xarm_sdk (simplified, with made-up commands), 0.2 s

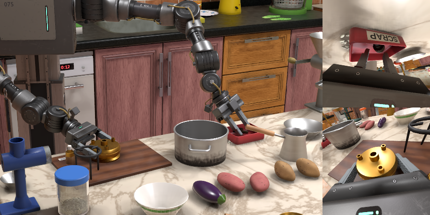R 606 288 39, 54 78 -32, 82 -57 0, 105. L 463 796 35, 32 56 -77, -55 77 32, 39. Camera 2256 312 759, -94 10 -33, 10 100 1
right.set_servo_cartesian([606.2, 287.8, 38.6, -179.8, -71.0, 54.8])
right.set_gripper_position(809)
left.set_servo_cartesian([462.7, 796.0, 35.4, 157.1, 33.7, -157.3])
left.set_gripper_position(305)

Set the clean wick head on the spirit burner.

right.set_servo_cartesian([606.3, 287.6, 38.5, -179.7, -70.9, 54.8])
right.set_gripper_position(735)
left.set_servo_cartesian([463.3, 793.3, 63.9, 157.2, 33.8, -157.3])
